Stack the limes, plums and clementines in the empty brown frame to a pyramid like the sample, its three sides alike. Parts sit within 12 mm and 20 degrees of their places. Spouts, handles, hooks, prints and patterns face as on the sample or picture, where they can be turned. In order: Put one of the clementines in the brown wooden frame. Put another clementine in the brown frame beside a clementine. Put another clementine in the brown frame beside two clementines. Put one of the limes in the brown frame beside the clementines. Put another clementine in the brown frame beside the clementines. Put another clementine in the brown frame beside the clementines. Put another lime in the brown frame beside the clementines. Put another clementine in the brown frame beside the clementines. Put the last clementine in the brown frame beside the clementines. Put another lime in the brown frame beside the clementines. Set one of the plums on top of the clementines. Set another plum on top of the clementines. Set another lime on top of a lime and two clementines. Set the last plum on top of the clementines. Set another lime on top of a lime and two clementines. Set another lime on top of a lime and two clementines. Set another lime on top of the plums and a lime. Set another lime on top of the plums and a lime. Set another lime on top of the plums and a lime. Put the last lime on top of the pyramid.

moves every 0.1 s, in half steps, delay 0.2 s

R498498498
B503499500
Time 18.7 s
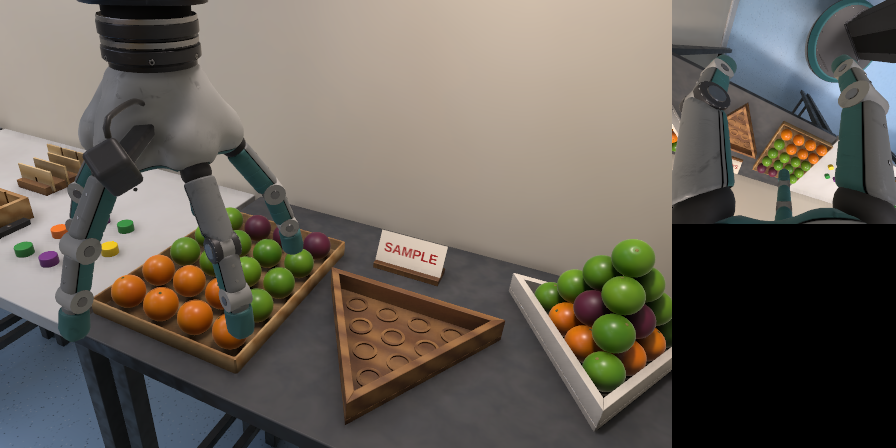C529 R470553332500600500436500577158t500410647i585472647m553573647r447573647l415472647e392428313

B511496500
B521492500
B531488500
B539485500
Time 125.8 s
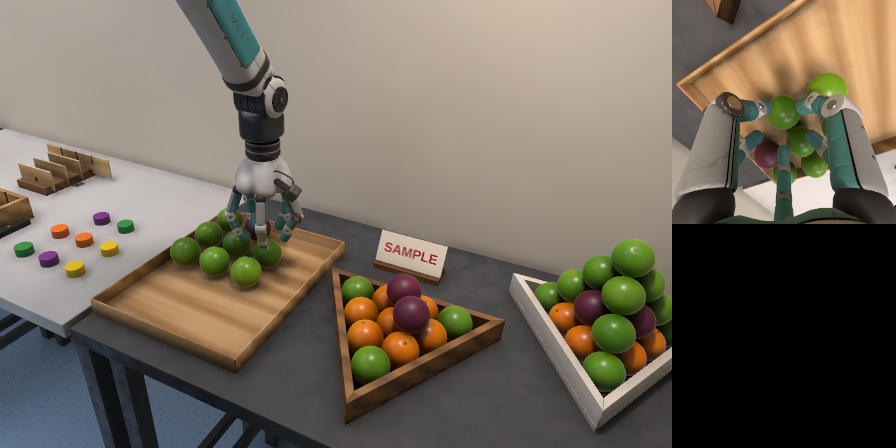C529 R470616451500600500405500530057t500464647i535488647m521530647r478529646l465489646e438477391

R500516498
R502530498
R502534498
R500528498t500502500i497501500m499499500r501499500l501500500
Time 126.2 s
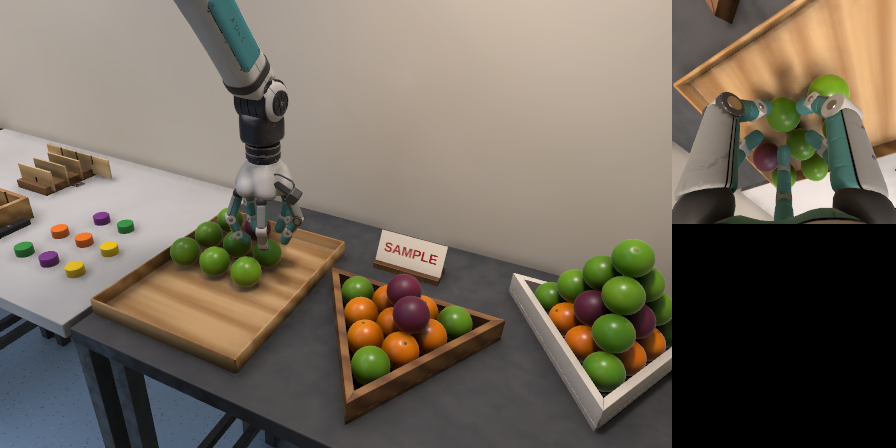C529 R470620451500600500405500530057t500464647i535488647m521530647r478529646l465489646e438480392

R498520498t500506500i494502500m497496500r503496500l504501500
R498512498t500509500i491503500m495493500r505494500l508502500
R500504498t500510500i490504500m494491500r506492500l510503500
Rt500502499i498501499m497495500r500499500l501500500
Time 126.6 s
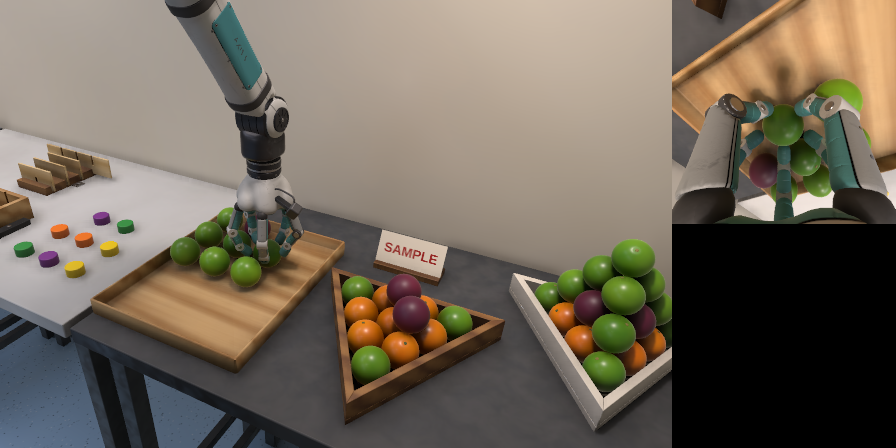C529 R470625451500600500405500530049t500468647i530490647m519526647r481527647l468490647e439484393

Rt500505497i493502496m496495497r503494497l505501497
Rt500509495i487504493m493490493r507489494l512503494
Rt500513495i484505493m491487493r510487493l516505493
Rt500512495m492487493
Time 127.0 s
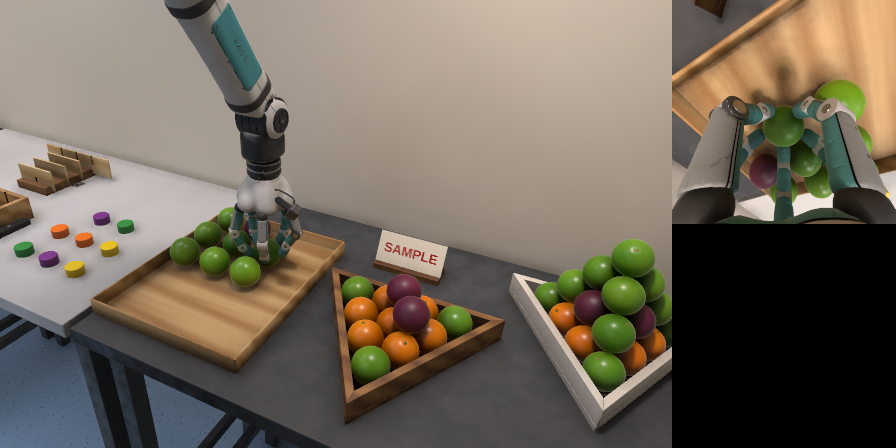C529 R470625451500600500405500530046t500469647i528491647m517525647r481526646l469490646e439484393

hold
hold
hold
hold
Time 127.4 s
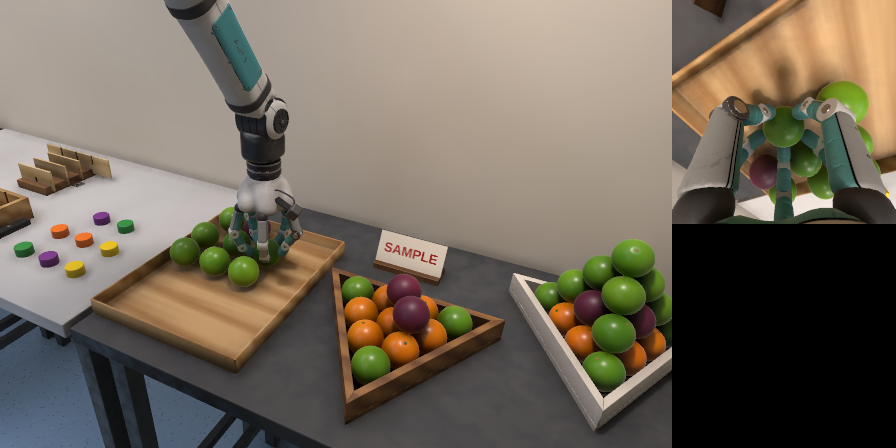C529 R470625451500600500405500530045t500470646i528491646m517525646r481525646l470490646e439484393

hold
R500492496
R502482496
R508466494
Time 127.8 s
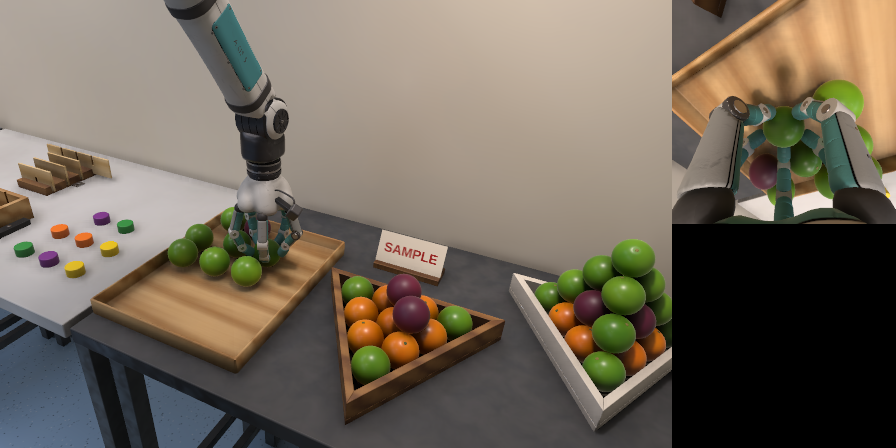C529 R470625451500600500405500530045t500470646i528491646m517525646r481525646l470490646e439484393

R517452485502502500500
R539442469500504500500
R562440454500506500500
R578444443500508500500
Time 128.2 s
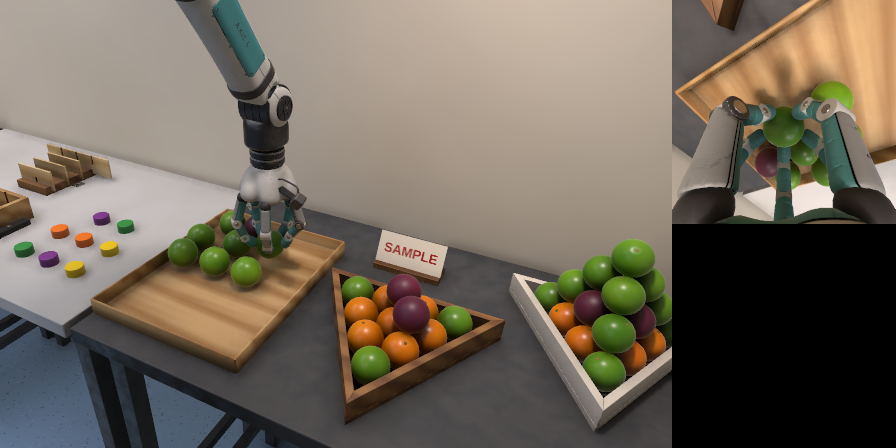C529 R475616448500600500405500531045t500470646i528491646m517525646r481525646l470490646e440476389

R584452439500508500500
R586458439500508500500
R586462437500508500500
R586464437500508500500
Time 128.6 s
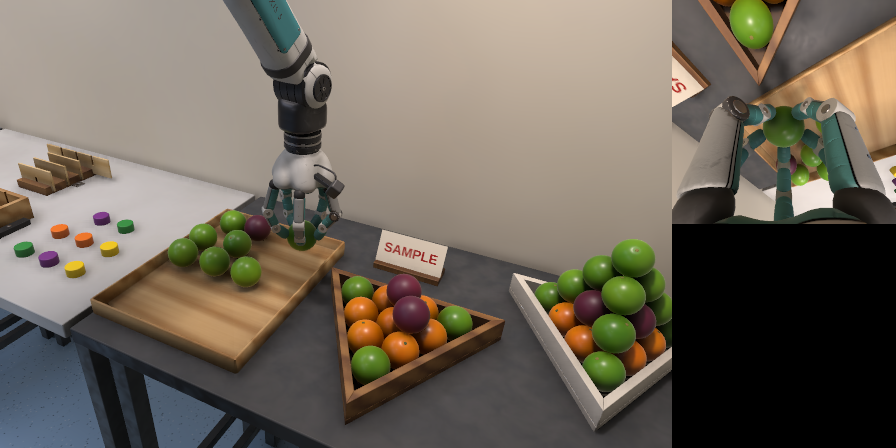C529 R492606436500600501407500537045t500470646i528491646m518525646r481525646l470490646e448470380

R586466435498508500500
R588468435498508500500
R590472437500508498500
R590478435500510498500
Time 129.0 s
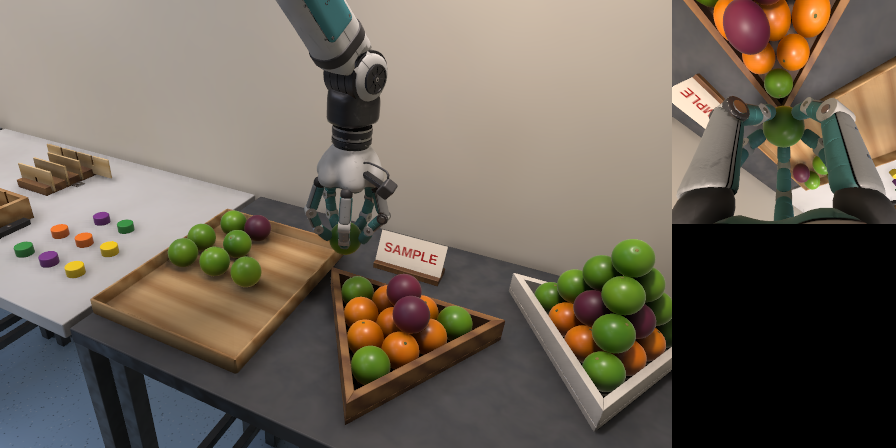C529 R511599423499600500409499542045t500470646i528491646m518525646r481525646l470490646e456468371

R590482435500510500500
R590494435500508500500
R586508437500508500500
R566526450500506500500
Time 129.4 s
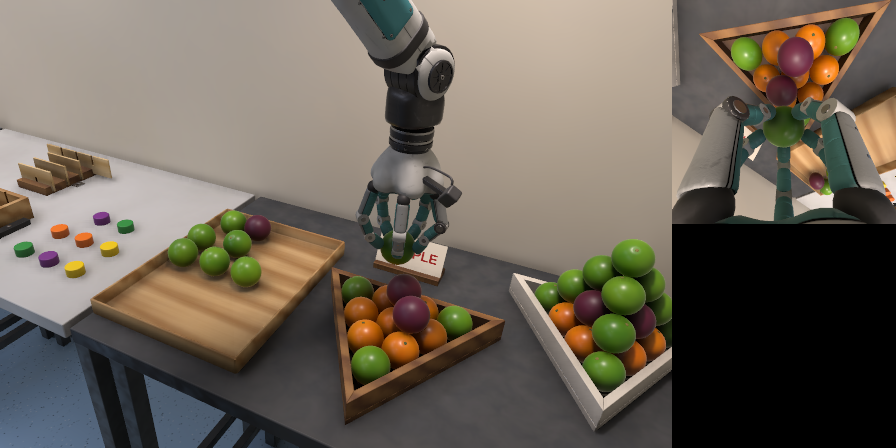C529 R531596410500600500412499548045t500470646i528491646m518525646r481525646l470490646e464471363

R545536466500504498500
R521534483
R506522494
R498510498
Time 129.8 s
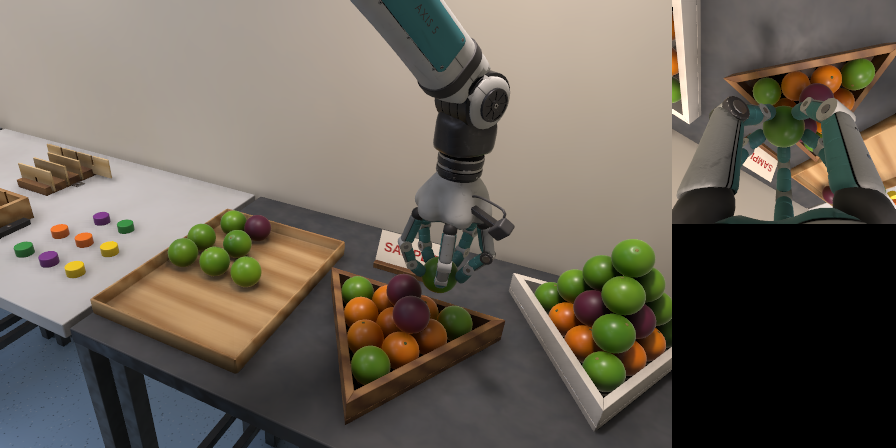C529 R542603402500600500414500551045t500470646i528491646m518525646r481525646l470490646e471480360

hold
hold
Rt500510496i487504494m491488494l515505493
hold
hold
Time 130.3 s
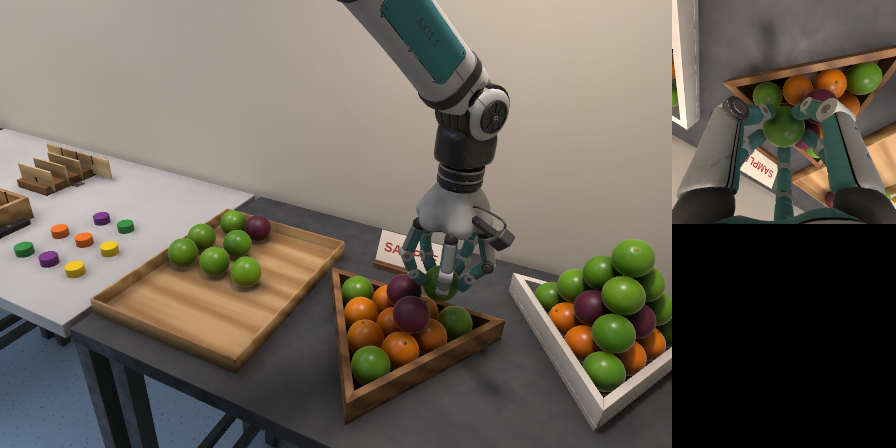C529 R542604402500600500414500551045t500470646i528491646m517525646r481525646l470491646e471481361

R498498500
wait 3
R498512498
R498526498
R498530498
R498524498t500508497i490503496m493491495r507490495l512504495
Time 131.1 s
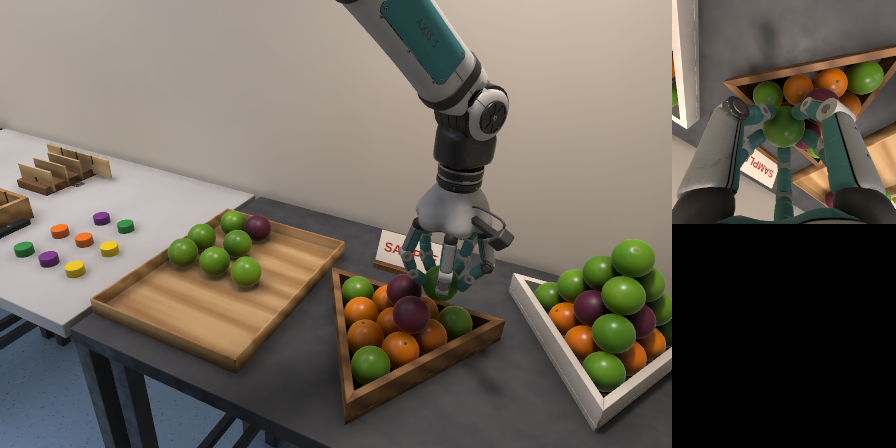C529 R542606402500600500414500551045t500470646i528491646m517525646r481525646l470491646e471483361

R500514498t500503499i497501499m498497499r502497499l504501499
R498508498t500499500i501500500m501500500r500501500l499500500
hold
Rt500499500m500501500r499500500
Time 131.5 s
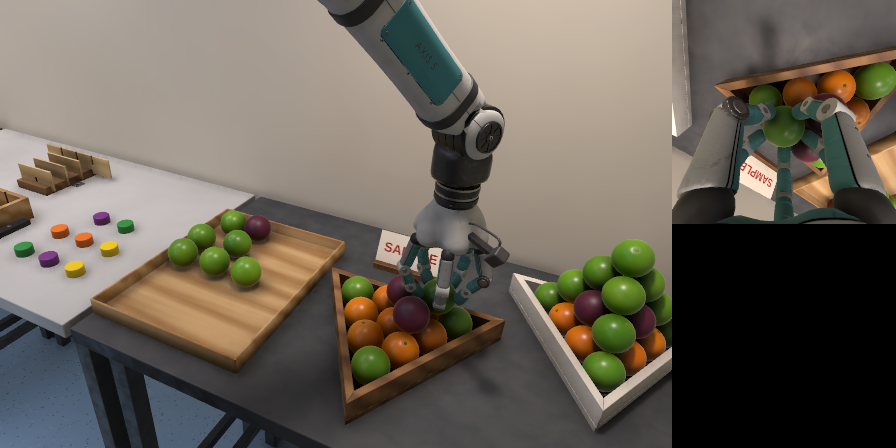C529 R542611402500600500414500551047t500470647i529491647m518526646r481526646l469490646e472486361

R500498498i500500499r499500500l499500500
Rt500498500i502499500m501502500r499502500l498499500
Ri502499500r499501500
Rr500500499l500499500
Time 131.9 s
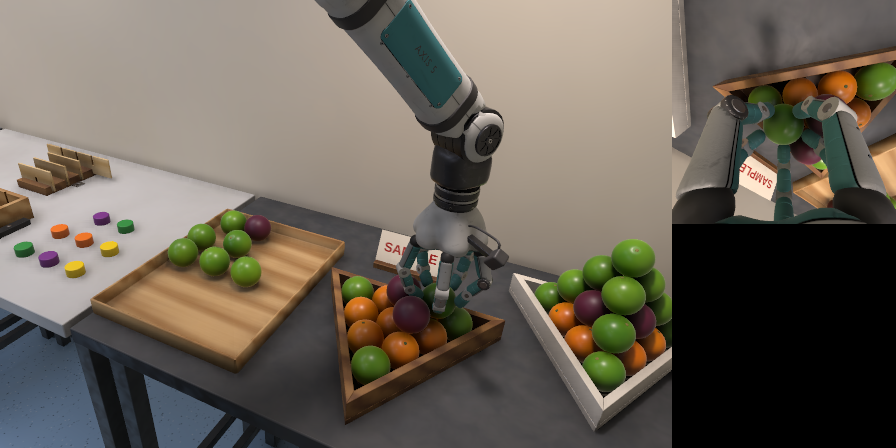C529 R542612402500600500414500551049t500468647i529490646m519526647r480527647l468490646e472486361

Rl501500500
hold
R498492498m500501500
R498480498
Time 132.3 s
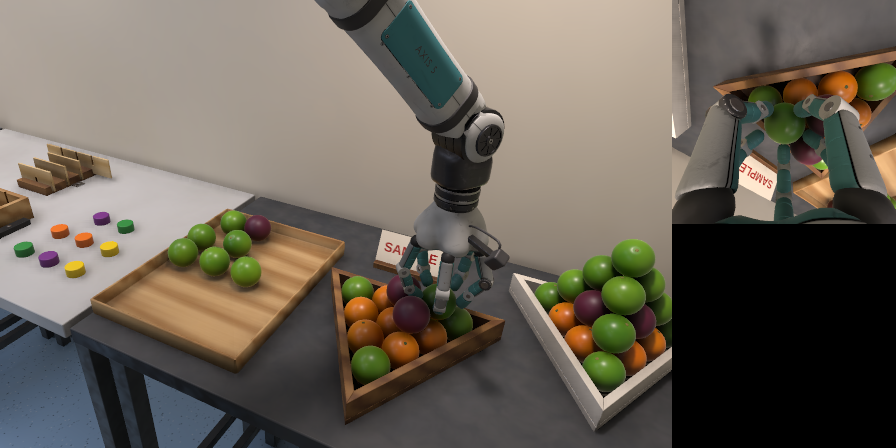C529 R542612402500600500414500551051t500466647i532489647m520527646r480527646l467489646e472486361

R490466506t500498500i503499500m501502500r499502501l498500500
R473454521500498500500
R452454542500496500500t500498500l498499500
R434466558500494500500m501500500r499501500
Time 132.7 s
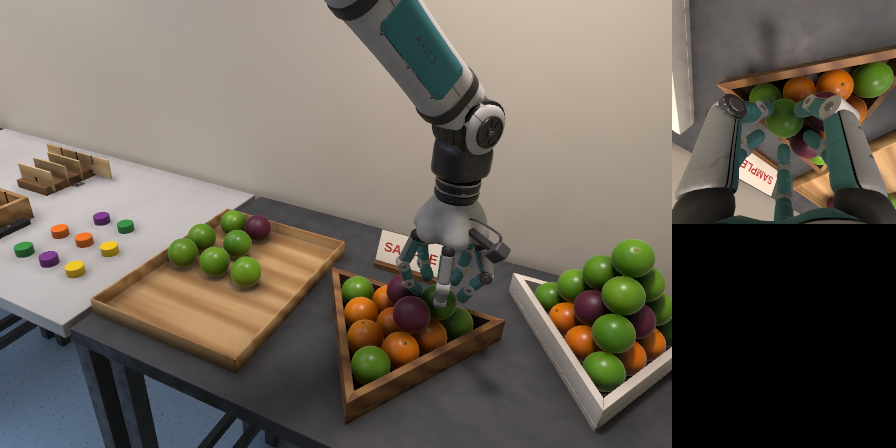C529 R540607403500600500414500551054t500465647i533489647m520529646r480528646l467490646e470480362

R422482569500494502500m501500500
R419492573500492502500
R419498573500492500500
R419504571500492500500
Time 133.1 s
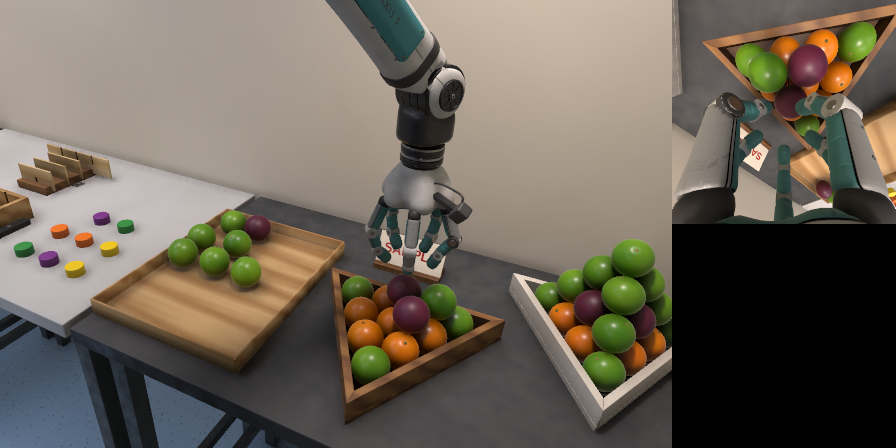C529 R526601416500600500412500547056t500464647i534488647m521529647r479529646l465489646e462474369

R419506571500492500500
R419508571502492500500
R421510571502492500500
R421510571500492502500
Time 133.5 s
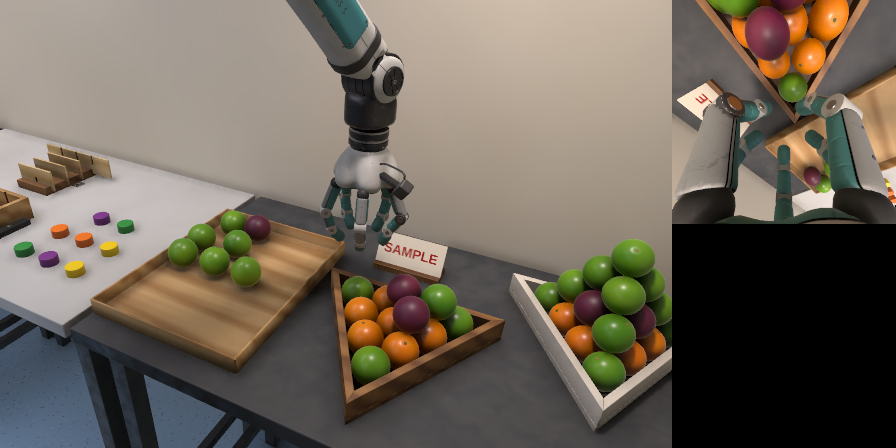C529 R508602432500600500409501542056t500464647i534488647m521529647r479529646l465489646e453473378

R421512571500492502500
R421514571502494500500
R421514569502494500500
R421514571500492500500
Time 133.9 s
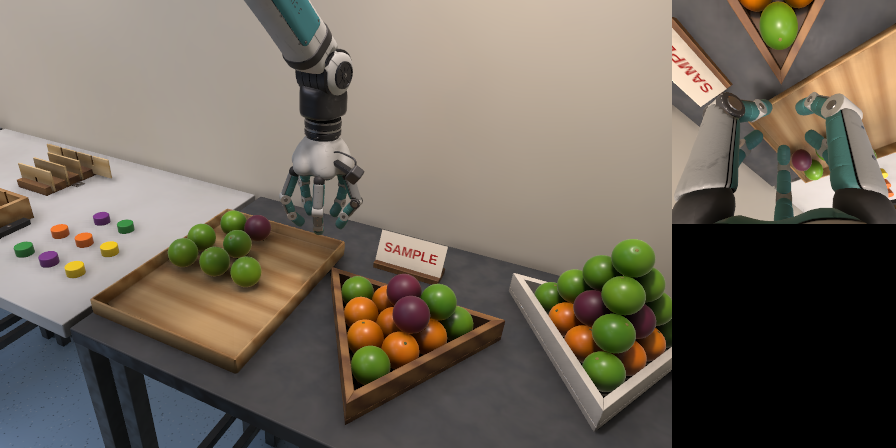C529 R491605448500600500407500536056t500464647i534488647m521529647r479529646l465489646e445476386

R421518569500492502500
R422522569502492500500
R428524563502492500500
R440524550
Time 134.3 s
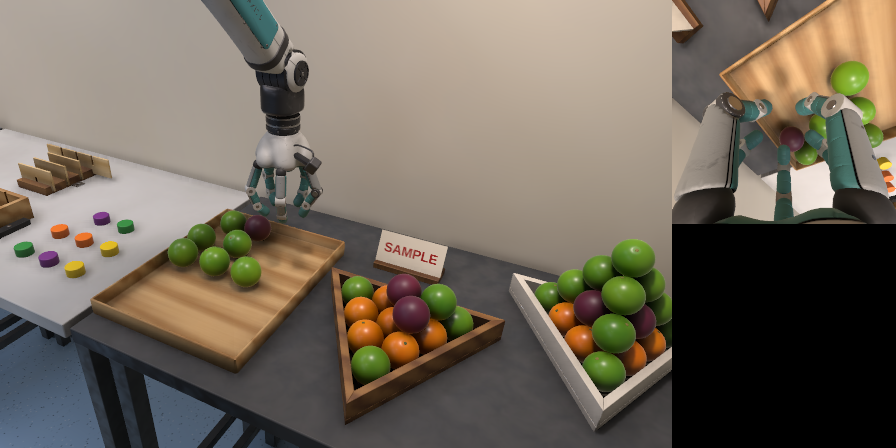C529 R474609463500600499405500531056t500464647i534488647m521529647r479529646l465489646e436483394

R459522534500496502500
R479518517
R492512506502500500500
hold
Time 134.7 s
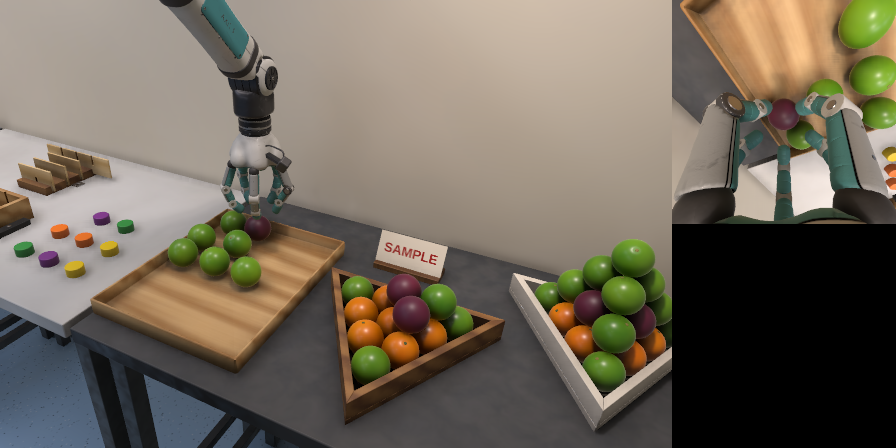C529 R463615474500600499404500527056t500464647i534488647m521529647r479529646l465489646e432491399

hold
hold
hold
hold
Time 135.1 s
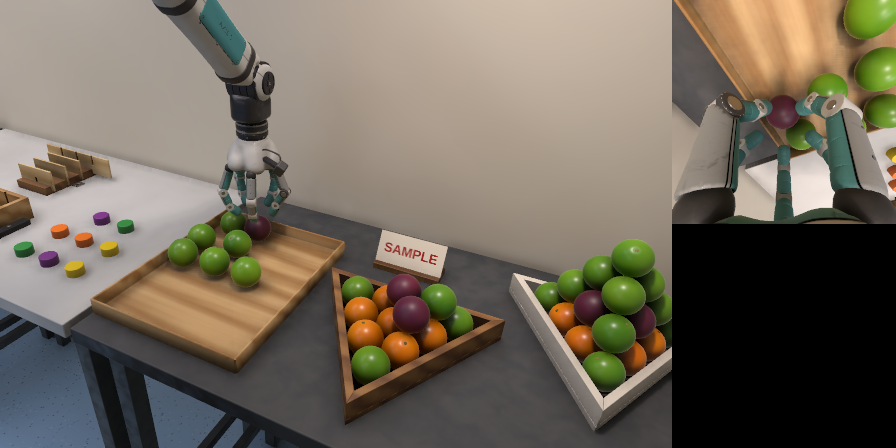C529 R462616474500600500404500528056t500464647i534488647m521529647r479529646l465489646e431491399

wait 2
R502514496500494500500
R504532498500488500500
R502536498500490500500
R500530498t500503500i498501500m499499500r501499500l501500500
R500520496t500506500i495502500m497496500r503496500l505502500
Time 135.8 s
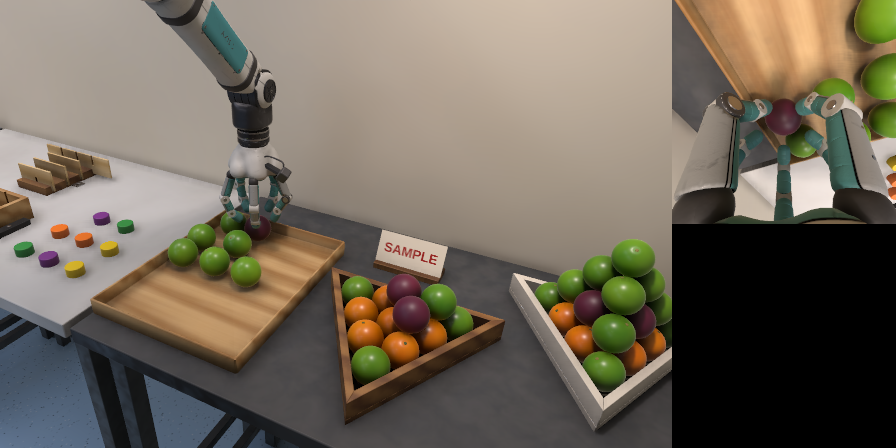C529 R463622474500600500402500522056t500464647i534488647m521529647r479529646l465489646e432496399

R500512496t500509500i492503500m495493500r505494500l508503500
Rt500510500i490503500m494491500r506492500l510503500
Rt500502500i499500500m498498500r501500500l505502500
R498502496t500505497i494502497m496495497r504495497l505502497
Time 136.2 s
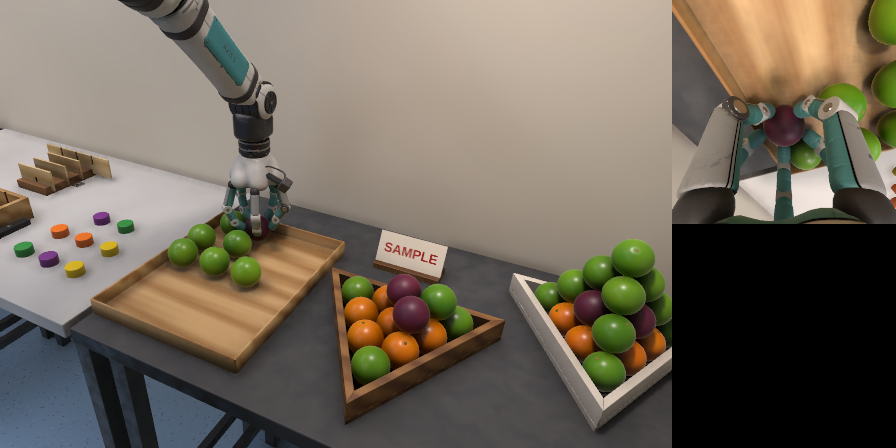C529 R463625474500600500402500522047t500470648i530490648m519526648r481526647l470490647e432499400

Rt500509495i488504494m492490494r507489494l511503494
Rt500512494i484505492m490486492r509486492l515504492
Rm491487493r509487494
Rl513504494
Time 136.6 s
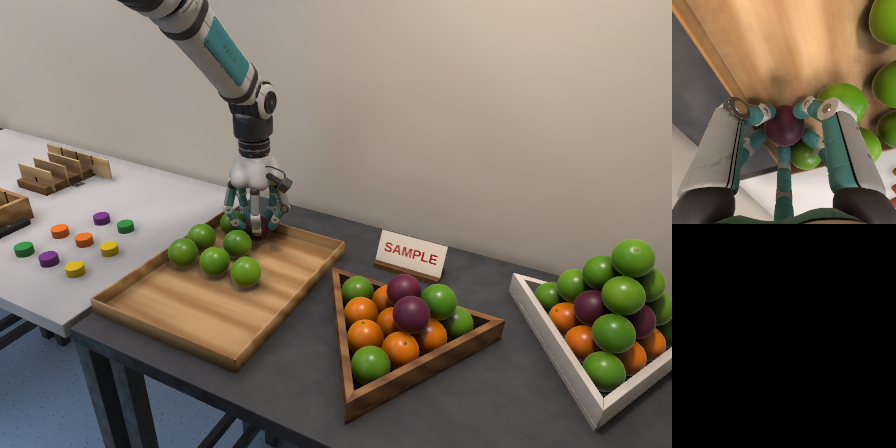C529 R463625474500600500402500522044t500471647i529491646m518524646r482525646l471491646e432499400

Rm492489494
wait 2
R500492496
R500482496
R504464494
R509452484
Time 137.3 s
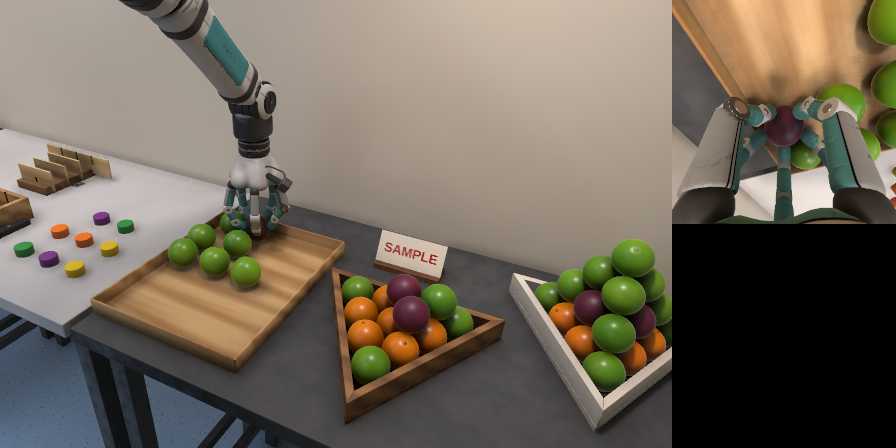C529 R463624474500600500402500522043t500471646i529491646m517524646r482525646l472491646e432498400

R526448459500496500500
R546454432500492500500
R557460416500490500500
R561466410500490500500
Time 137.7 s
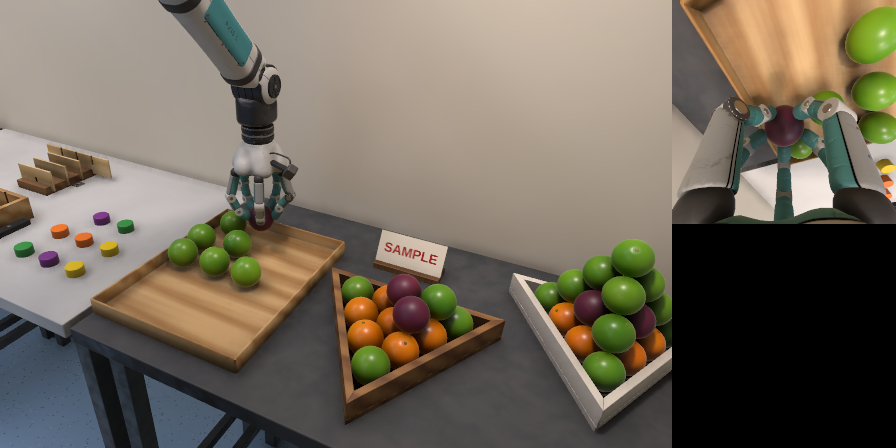C529 R468614467500600500402500519043t500471646i529491646m517524646r482525646l472491646e435485396

R563470410500490500500
R563474408500490500500
R563476408498490500500
R565478408498490500500
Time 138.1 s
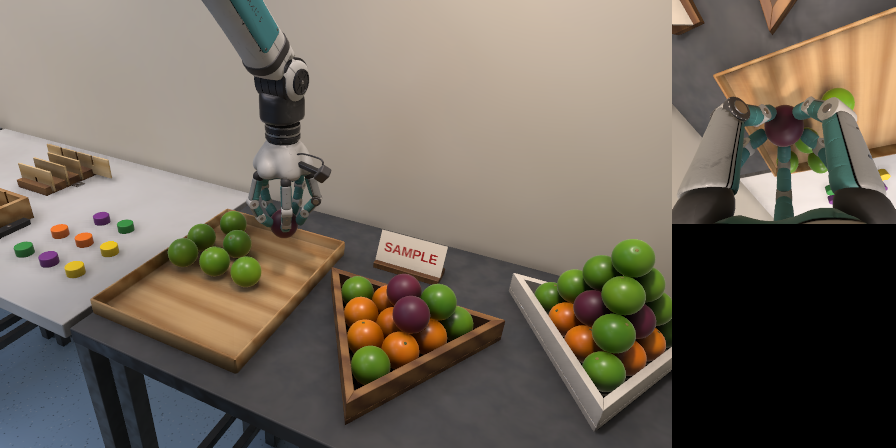C529 R482608448500600501401500512043t500471646i529491646m517524646r482525646l472491646e443473386

R565478408500490500500r508487493l513505494
R565480408500490500500
R563480406500490500500
R563482406500490498500
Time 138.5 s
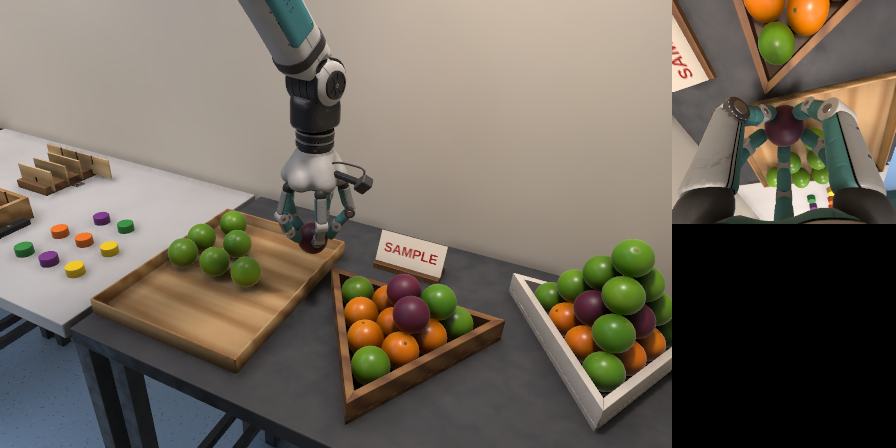C529 R496604428500600500400499504043t500471646i529491646m517524646r482525646l472491646e450466376

R565486408498490498500
R563492410498490500500
R555498422500492500500i485503494l513504494
R544504436500494500500
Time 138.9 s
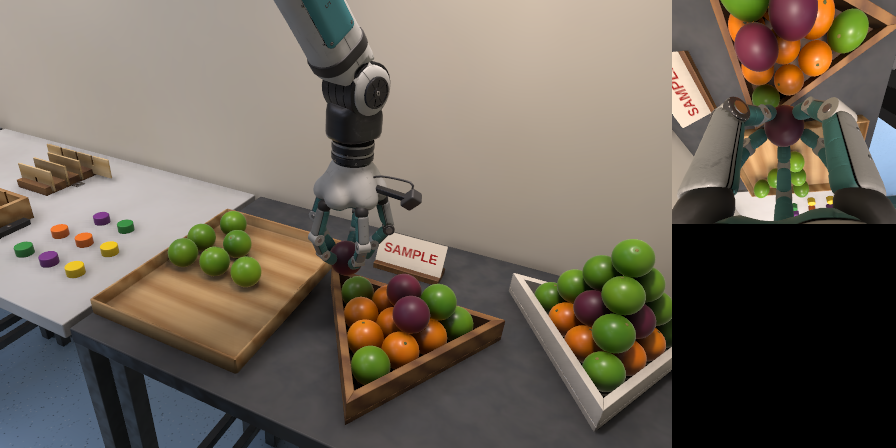C529 R510602409500600500400500497043t500471646i529491646m517524646r482525646l472491646e457463366

R525510459
R511510480
R504506494
hold
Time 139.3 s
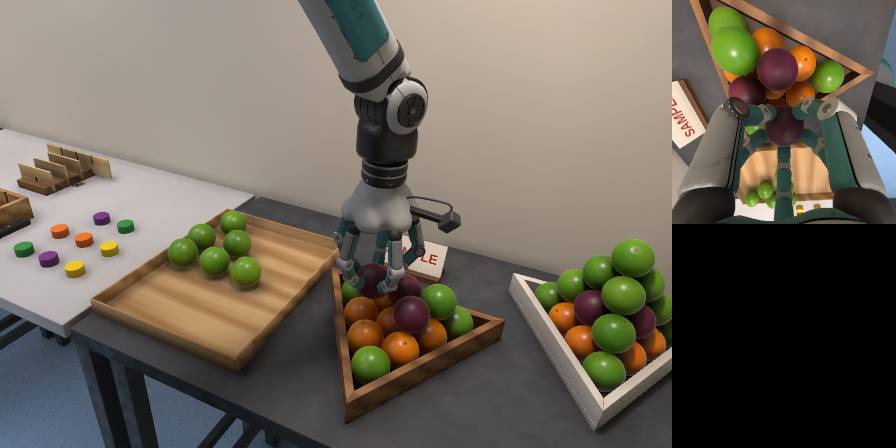C529 R517604400499600500400499494043t500471646i529491646m517524646r482525646l472491646e461464362

R498498498
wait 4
R498500500
hold
R498498498
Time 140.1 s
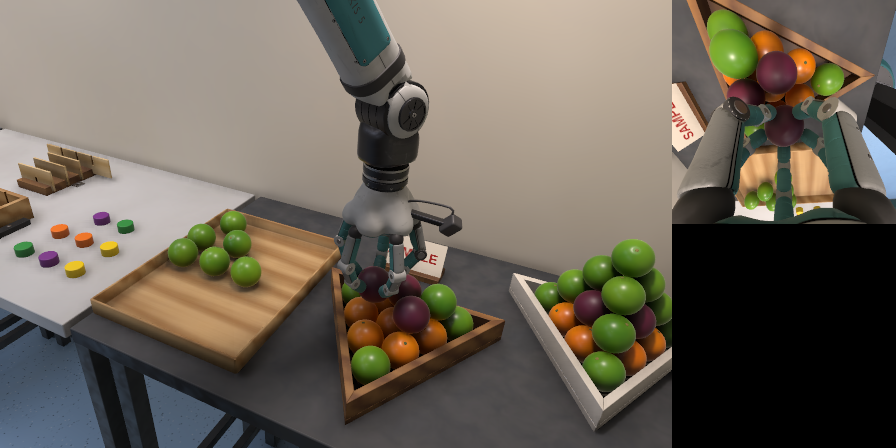C529 R517604400500600500400500494043t500471646i529491646m517524646r482525646l472491646e461465362

hold
hold
R500514498500498500500
R500528498
R500530498
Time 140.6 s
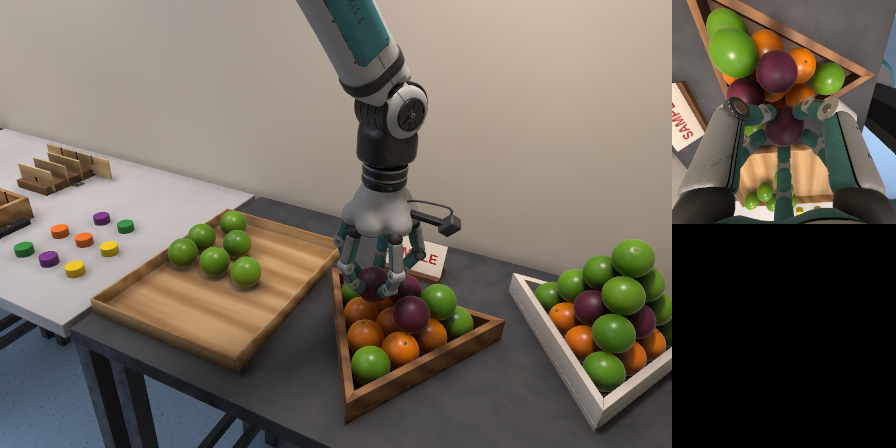C529 R517604400500600500400500494043t500471646i529491646m517524646r482525646l472491646e462465362

R498524498t500508497i488502495m494492496r506490496l510503496
R498514496t500503499i496501499m498497499r502496499l503501499
R498508496t500499500i501500500m500501500r500501500l499500500
R500502498
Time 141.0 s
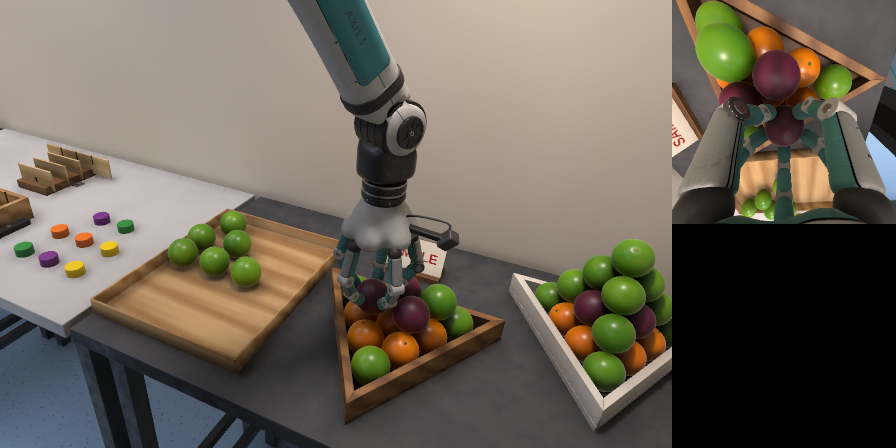C529 R516611400500600500400500493044t500471646i529491646m517524646r482525646l471491646e463469363

Rm500501500r500500499
Rt500499500i501500500m500500499r499500500l499500500
Rt500497500i502499500m502502500r498502500l498499500
Rl498499500
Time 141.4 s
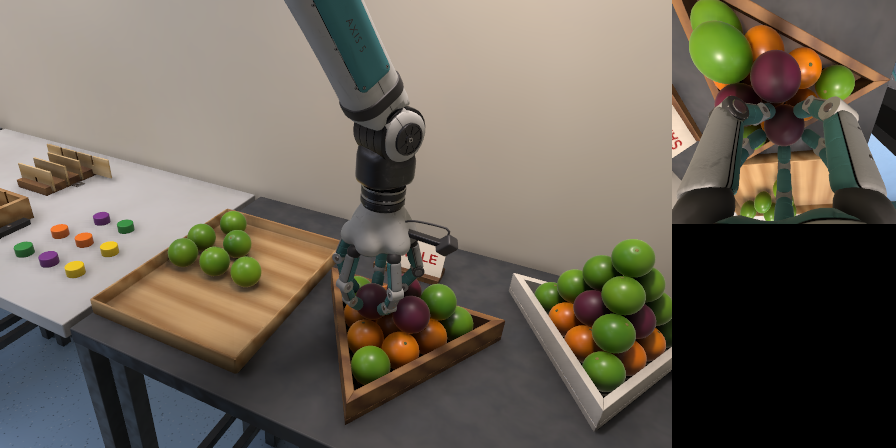C529 R517612400500600500400500493048t500469647i531490647m518526647r481527646l470490646e464470363

Rm501501500r499501500
Rr501499500l500500499
hold
R498494498
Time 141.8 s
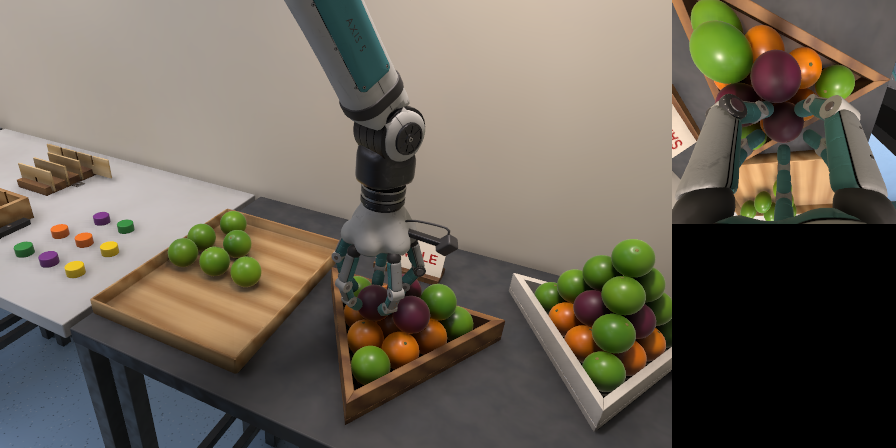C529 R517612400500600500400500493052t500466647i532490647m520527646r479528646l468490646e464470363

R498484498
R494470500500502498500t500499500i502499500m501501500r499501500l498500501
R482454509500504500500t500498500m501502500r499502500l498499501
R463450521500508500500t500498500m501502500l498499501
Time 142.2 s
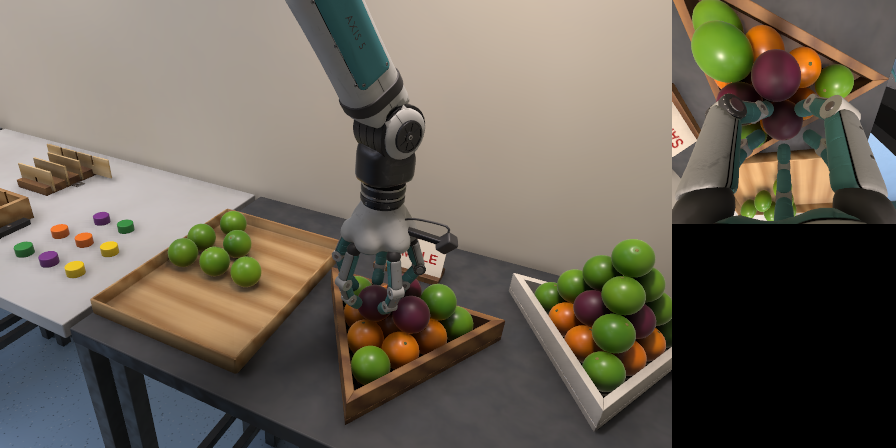C529 R516610400500600500400500493051t500466647i533489647m520527646r480527646l468490645e462467363

R437464538500514500500
R420484551500518500500t500499500r499501501
R412498555500518500500l499500500
R412508553500518500500m501501500
